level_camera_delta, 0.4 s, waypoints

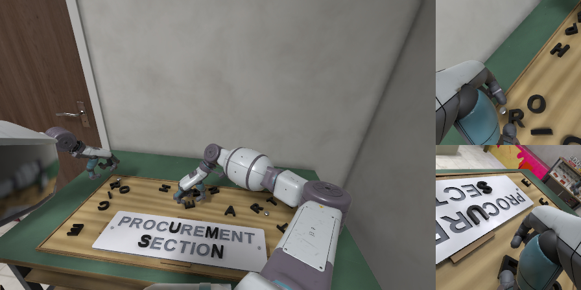R -93 642 677, -1 100 -1, -96 -1 -28, 28, tips 24 25 134, 24 92 135, 9 54 93. L -504 574 766, 0 100 0, -54 0 -84, 23, tips 24 -28 134, 25 -88 135, 9 -54 93. Base. Camera 689, 2 46 89, 100 -5 0

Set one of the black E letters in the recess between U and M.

R491518514501495499501t500500500i500500500m500501500 L500500500500500500500t500501500i500500500m500500500 B500500500
